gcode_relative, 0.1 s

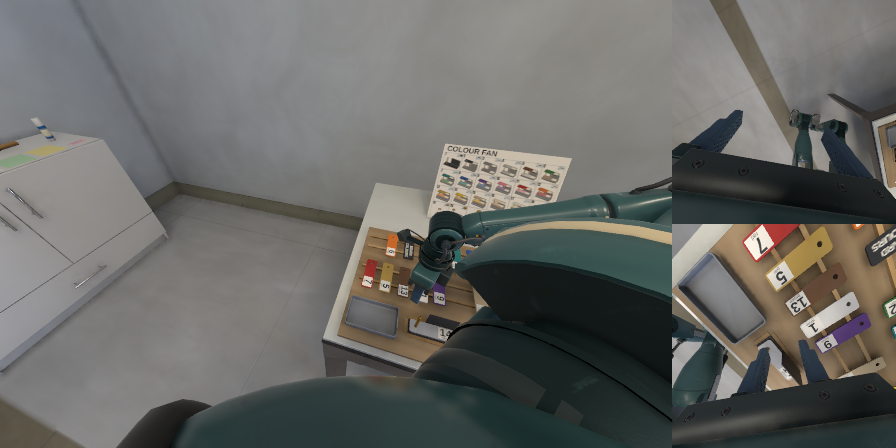R 238 -401 110, 0 0 -100, 27 -96 0, 41. L 405 340 400, 0 0 -100, 0 -100 0, 110. Base. Head -35 41. Camera 99 -48 612, 62 -43 -66, -57 -82 0

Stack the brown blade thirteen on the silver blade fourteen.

T1 G91 G1 X9.2 Y-7.3 Z-2.8 A0.0 B0.0 C-6.3 S40.6
